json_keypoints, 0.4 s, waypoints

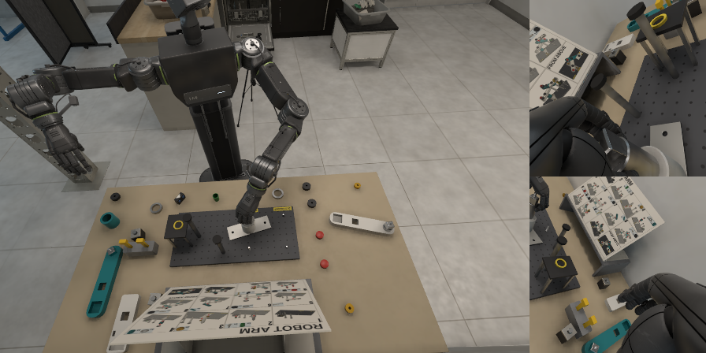R 401 -419 350, 0 0 -100, 97 26 -1, 81, tips 13 -10 103, 18 89 104, 3 90 105, -11 90 102, -24 88 86. L 620 15 120, 0 0 -100, -57 82 0, 27, tips 13 -20 104, 18 -59 105, 3 -59 105, -10 -53 102, -23 -55 92. Base. Camera 1025 -17 899, -57 15 -81, 30 95 -3
{"right": {"points": [401.9, -418.7, 469.8, 352.8, -432.1, 350.1, 449.9, -406.0, 349.6], "thumb": [12.7, -10.4, 103.3], "index": [17.7, 89.1, 104.2], "middle": [3.3, 89.6, 105.2], "ring": [-10.5, 90.1, 102.1], "little": [-23.7, 88.0, 85.7]}, "left": {"points": [619.9, 15.3, 240.2, 606.3, 34.6, 120.2, 633.0, -3.7, 120.1], "thumb": [12.5, -19.6, 104.1], "index": [17.8, -59.1, 105.4], "middle": [3.0, -58.5, 105.2], "ring": [-10.5, -53.3, 102.3], "little": [-23.3, -55.0, 91.8]}, "base": [0.0, 0.0, 0.000]}

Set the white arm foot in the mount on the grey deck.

{"right": {"points": [401.9, -419.1, 469.8, 352.7, -432.2, 350.1, 449.9, -406.1, 349.6], "thumb": [12.5, -10.3, 103.3], "index": [17.8, 89.0, 104.3], "middle": [3.3, 89.5, 105.3], "ring": [-10.6, 89.9, 102.2], "little": [-23.7, 87.8, 85.8]}, "left": {"points": [620.1, 15.2, 254.9, 610.9, 28.0, 135.0, 628.7, 2.7, 134.9], "thumb": [16.8, -54.0, 89.5], "index": [16.8, -37.1, 97.4], "middle": [3.8, -46.5, 101.2], "ring": [-10.4, -52.0, 102.3], "little": [-23.4, -54.6, 91.7]}, "base": [0.1, -0.1, 0.000]}
